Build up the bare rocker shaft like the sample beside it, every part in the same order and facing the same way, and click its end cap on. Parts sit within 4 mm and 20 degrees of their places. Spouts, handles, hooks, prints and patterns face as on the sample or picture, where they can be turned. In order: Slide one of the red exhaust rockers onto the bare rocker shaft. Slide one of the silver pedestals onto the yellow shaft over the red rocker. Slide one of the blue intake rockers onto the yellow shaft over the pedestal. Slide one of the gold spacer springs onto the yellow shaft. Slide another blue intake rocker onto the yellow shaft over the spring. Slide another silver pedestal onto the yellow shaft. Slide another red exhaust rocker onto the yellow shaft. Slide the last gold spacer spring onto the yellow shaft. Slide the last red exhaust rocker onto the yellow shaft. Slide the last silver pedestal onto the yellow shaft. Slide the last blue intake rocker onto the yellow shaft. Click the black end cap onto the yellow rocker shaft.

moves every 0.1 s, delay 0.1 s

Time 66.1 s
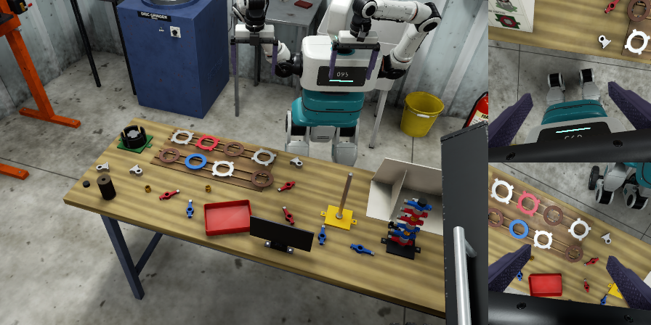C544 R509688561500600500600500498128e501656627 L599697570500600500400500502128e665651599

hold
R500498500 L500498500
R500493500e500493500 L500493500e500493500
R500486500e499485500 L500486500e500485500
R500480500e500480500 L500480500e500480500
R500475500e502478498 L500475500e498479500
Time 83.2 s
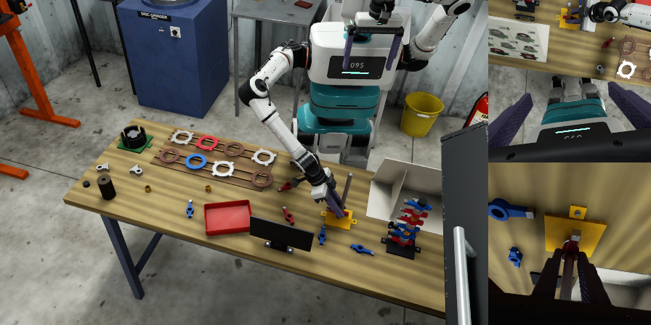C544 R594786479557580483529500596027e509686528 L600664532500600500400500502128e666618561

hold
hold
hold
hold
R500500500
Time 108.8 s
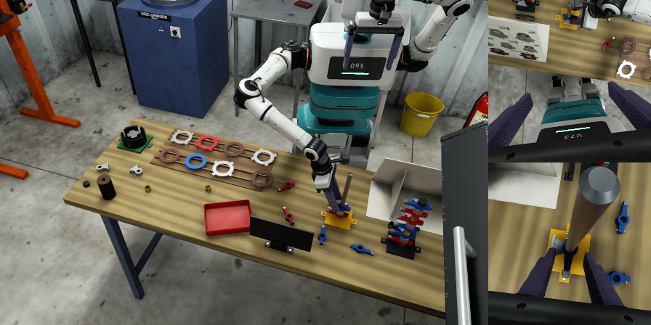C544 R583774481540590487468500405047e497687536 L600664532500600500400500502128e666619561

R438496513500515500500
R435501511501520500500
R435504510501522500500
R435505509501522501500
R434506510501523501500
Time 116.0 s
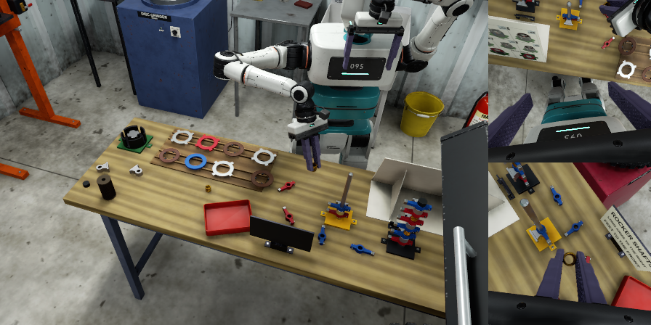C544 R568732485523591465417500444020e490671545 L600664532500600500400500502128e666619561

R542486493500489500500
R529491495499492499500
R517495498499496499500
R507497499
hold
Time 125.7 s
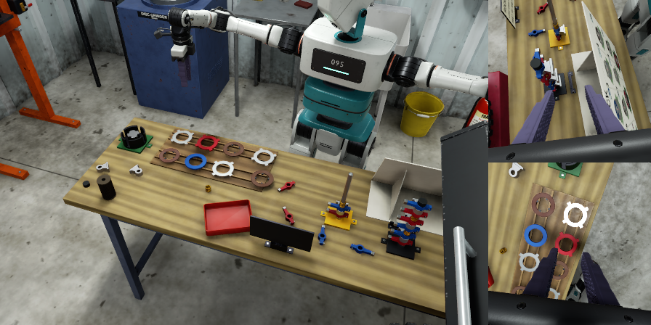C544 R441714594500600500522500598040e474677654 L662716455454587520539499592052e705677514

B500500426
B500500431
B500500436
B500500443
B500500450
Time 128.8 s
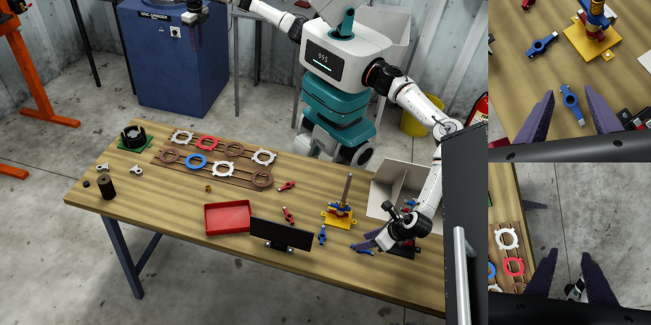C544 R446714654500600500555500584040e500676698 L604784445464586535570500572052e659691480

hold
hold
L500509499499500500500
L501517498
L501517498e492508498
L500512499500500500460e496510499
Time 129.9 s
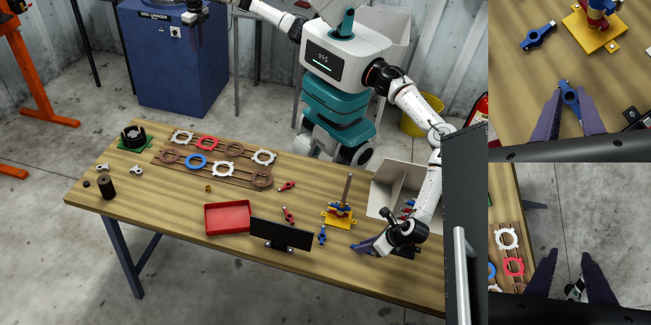C544 R446714654500600500555500584040e499676698 L604791445464587535570500572026e656695480

hold
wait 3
L500492500
L500482500
L500466500
L500451500
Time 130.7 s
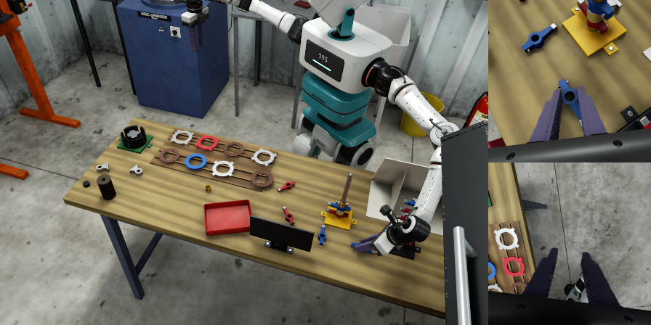C544 R446714653500600500555500584040e499676698 L604783444464587534570501572026e661692481

L500442501500501500500
L499439504501504500500
L498441510501515500500
L497447516501526500500
L496457521501536500500e476486491
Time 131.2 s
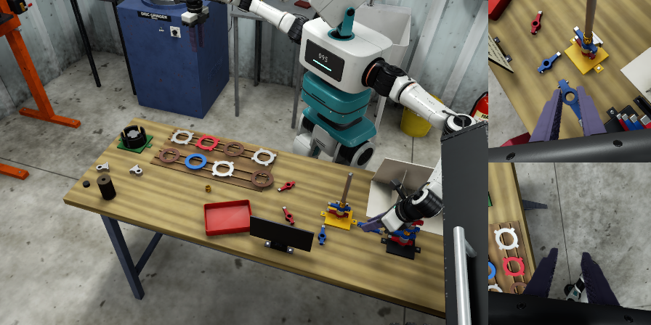C544 R446714654500600500555500584040e499676698 L603752448472587541583501556026e665688483

L495465524501543500500
L494469524500545500500
L495472523500545499500
L494473521501542500500e472481495
L493474519501540500500e474470499
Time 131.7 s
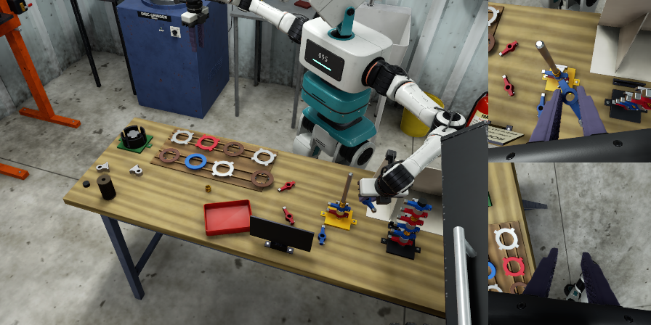C544 R446714654500600500555500584040e500676698 L601735461511587548597500476026e649679478

L492475518500541500500e475463503
L491476519500543500500e476462506
L487481520501544500500e475469506
L483486521501544500500e475477506
L479490521500544500500
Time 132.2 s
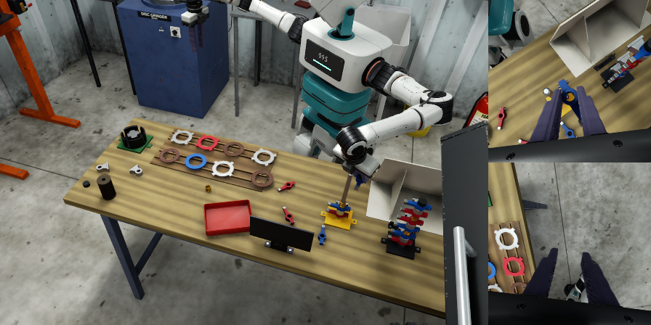C544 R446714654500600500555500584040e500676698 L595724470541587528555500417026e635661480

L476492521500544500500
L474494520501544500500
L471495519501544500500
L469495517501544501500e477485510
L467494516501543501500e480477515
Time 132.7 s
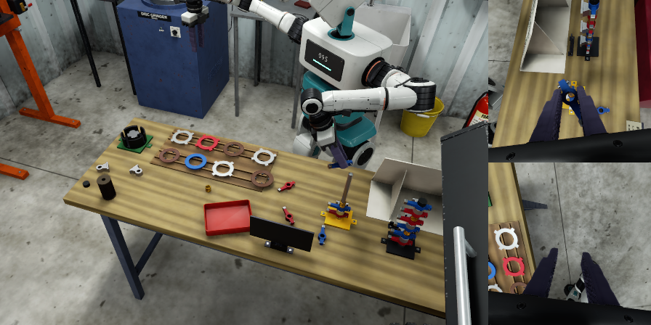C544 R446714653500600500555500584040e500676698 L580720481548586486473500404026e621654484

L465493515500543500500e482480515
L463494514500544500500e485488511
L462495513501544500500e490493507
L461494513501544500500e494495504
L464495511501540500500e498498502
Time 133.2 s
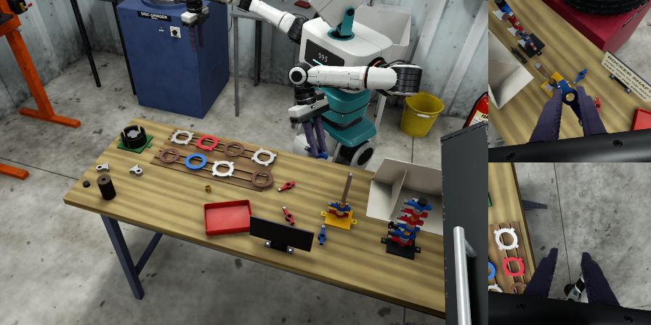C544 R446714653500600500555500584040e500676698 L558716489518587453407501464026e613647490

L469496509500533500500
L478497507500524501500
L486498505500515501500
L493499502500508500500
hold
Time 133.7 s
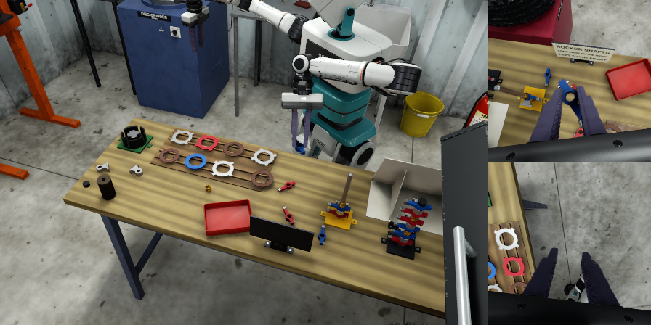C544 R446714654500600500555500584040e500676698 L547715492498587450400500505026e613647489

hold
hold
hold
B500500503
B500500508
B499500514
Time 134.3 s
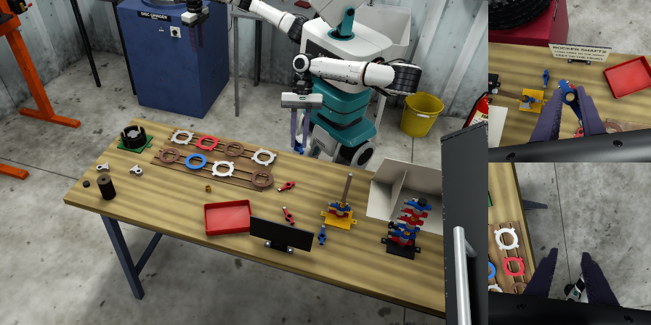C544 R446714652500600500554500584040e499676697 L548715491498587450400500504026e615647489

B499500519
B499500523
R500500499 B499500528
B499500533
L501499500 B499500537
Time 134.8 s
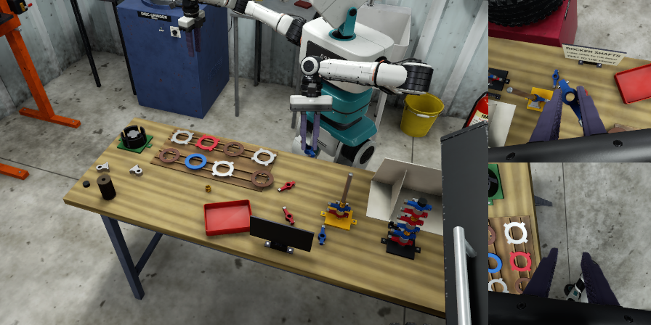C544 R443714639500600500547500588040e491676686 L558715487503587450400500495026e627647491

B498500542
B498500546
R500500499 L501500500 B498500550
B498500554
B498500558
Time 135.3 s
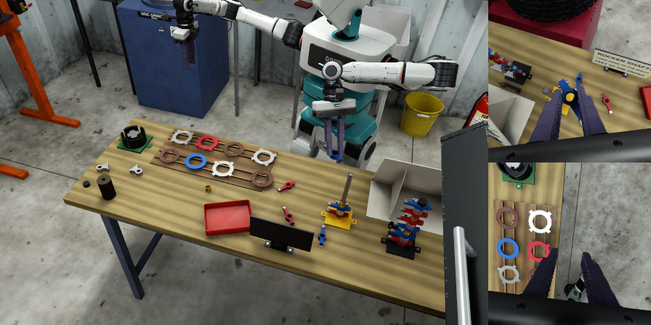C544 R441714610500600500530500595040e479676664 L581715482511587451402500478026e649647498

B498500562
B497500565
B497500568
B497499571
B497499574
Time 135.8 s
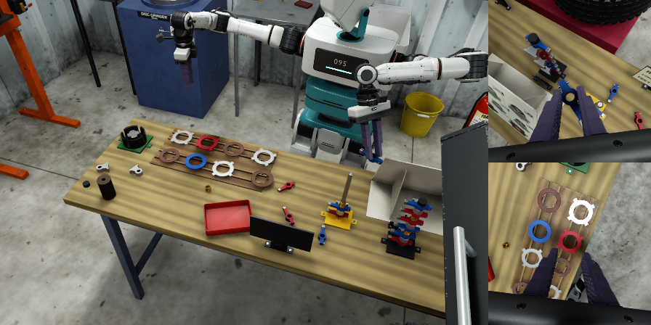C544 R448714566500600500503500600040e470676632 L618715481524587456412500452026e677647514

B497500576
L501499500500499500500 B497500578
R501499499 B497500580
B497500582
B497500583
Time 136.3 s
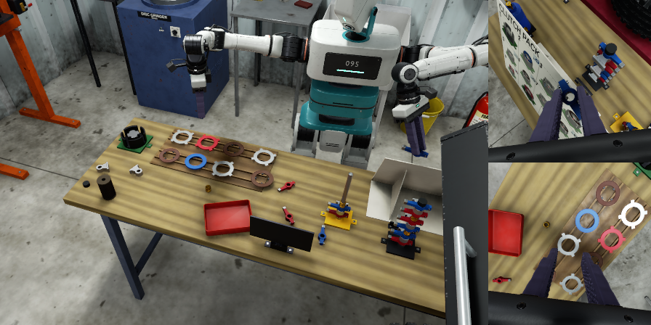C544 R467714526500600500476500597040e471676591 L654715491535587465429500430026e703647541

L500500500 B497500584
B496500584
B496499584
B497499585
B497500585
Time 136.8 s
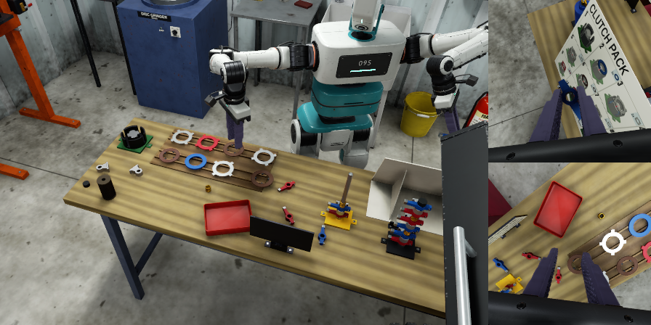C544 R502714488500600500446500584040e485676550 L690715514545587478455500411026e721647578

B497500584
B497500583
B497500582
B496500580
B496500579
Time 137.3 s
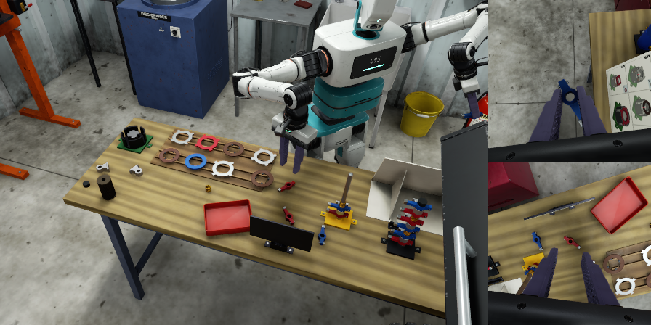C544 R547714462500600500422500563040e511676516 L717715547549587493486500401026e726647617

B497500577
B497499575
B497499572
R499500500 B498500569
B498500566
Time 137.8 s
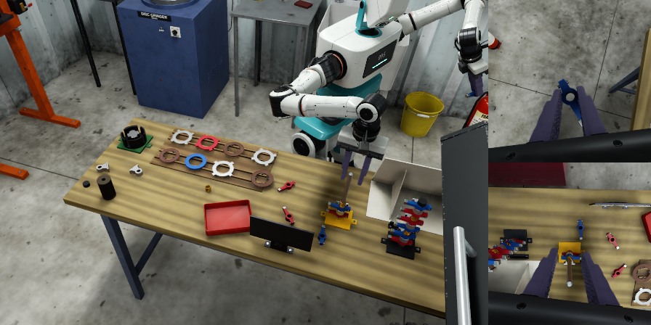C544 R597714453500600500406500535040e542676495 L732715587549587509518500402026e720647652

B497500563
B497500559
B498500555
R499500500 B498500552
L500500499 B498500548
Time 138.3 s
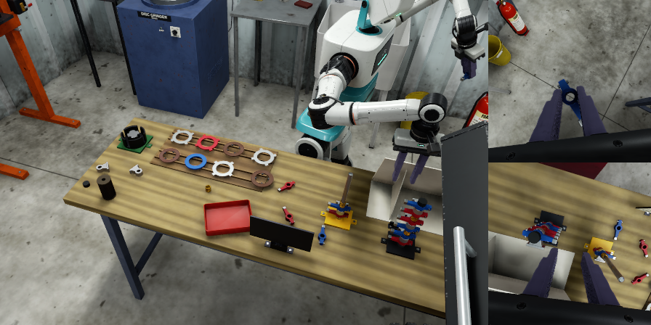C544 R630714455500600500401500515040e570676484 L735715614546587519537500407026e708647678

B499500543
B499500539
B499500534
B498500529
R499500500 B499500525
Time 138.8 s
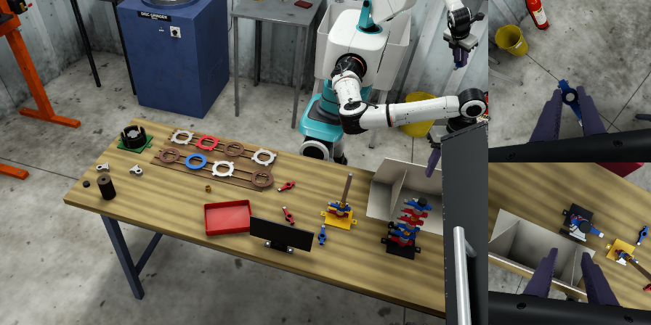C544 R653714461500600500400500500040e588676481 L733715634543587526551500414026e698647692

L500499499 B499500520
B499500515
R499500499 L500500499500501500500 B500500510
B500500505
hold
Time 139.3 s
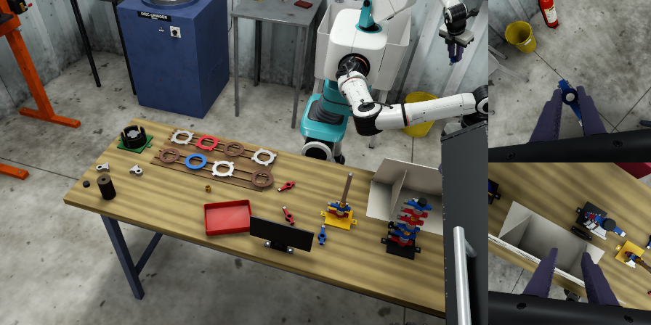C544 R662714465500600500400500494040e595676481 L732715642541587528556500417026e694647697

hold
hold
hold
B499500500
B493500500
B482500500
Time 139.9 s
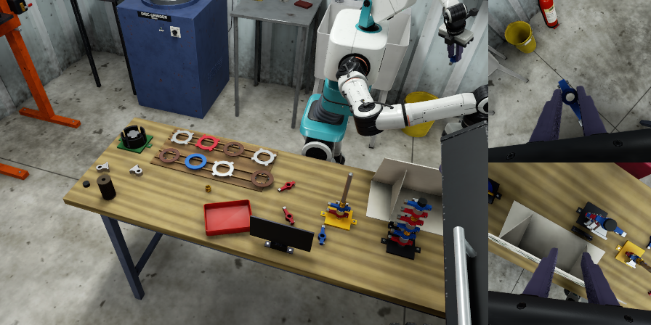C544 R662714465500600500400500494040e594676481 L731715642541587528556500417026e693647697

B469500499
B458500499
B449500499
B443500499
B439500499
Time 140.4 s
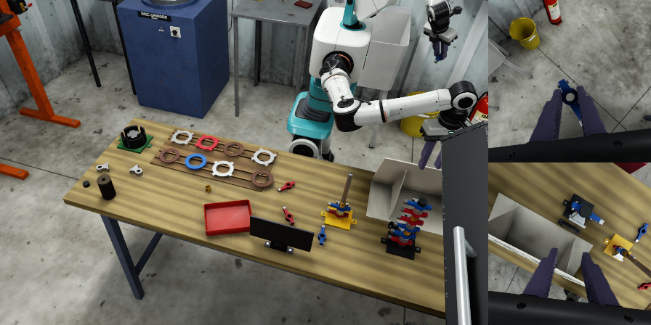C544 R641714471500600500400500494040e571676488 L711715648541587528556500417026e670647704

B437500499
B438500499
B442500499
B448500500
B456500500
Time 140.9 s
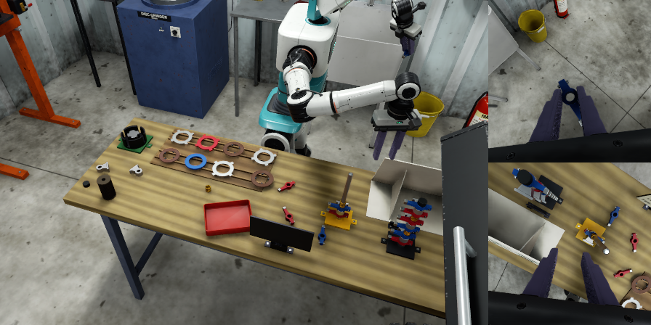C544 R605714481500600500400500494040e538676498 L676715658542587528555500417026e639647714

B466500499
B477500499
B489500500
hold
hold
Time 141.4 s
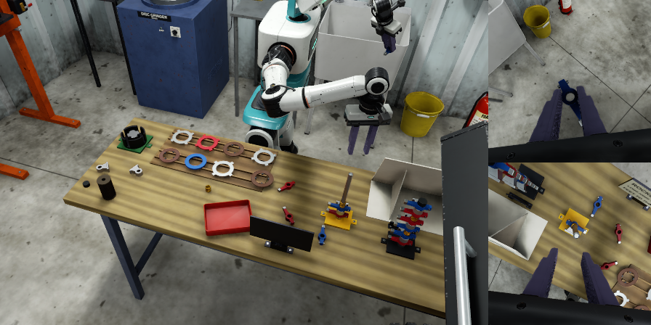C544 R594714485501600500400501494040e528676501 L665715661542587527555500417026e628647717

hold
hold
hold
hold
hold
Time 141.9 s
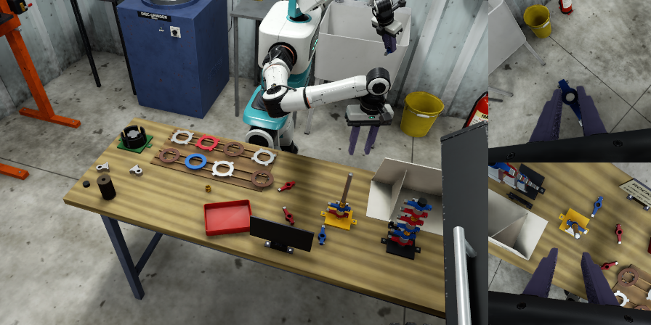C544 R595714484500600500400500494040e528676501 L666715661542587528555500417026e628647717

B500500497
B500500491
B500500483
B500500476
R499500499 B499500468
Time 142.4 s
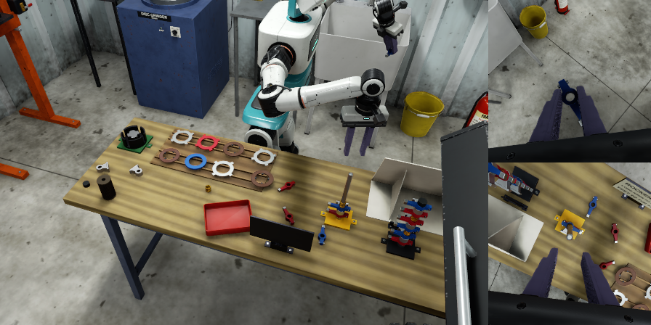C544 R586714481500600500400500500040e522676502 L667715653543587525550500413026e632647712

L500500499 B499500460
R498500500 B499500453
B499500447
B499500442
L499499499 B499500436
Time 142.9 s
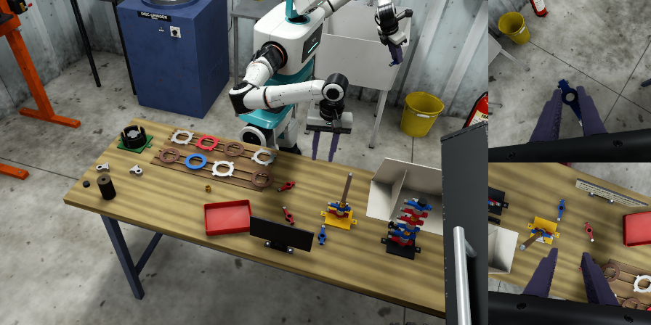C544 R557714475500600500402500518040e495676507 L667715631547587517534500406026e644647693

B499500431
R499500500 B499500427
R499500500 B498500424
B498500422
B498500420
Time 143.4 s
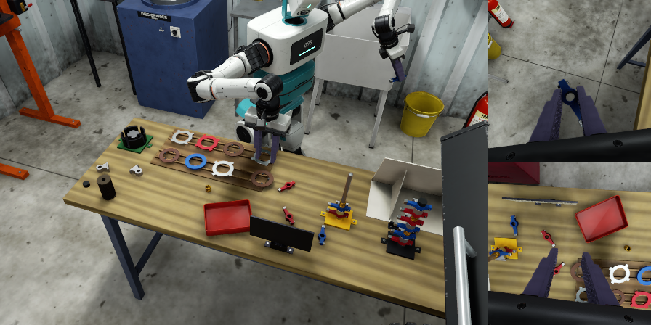C544 R509714477500600500411500545040e459677525 L659715595550587504506500400026e654647661

B499500419
B499501419
B499501419
B498500420
B498500422
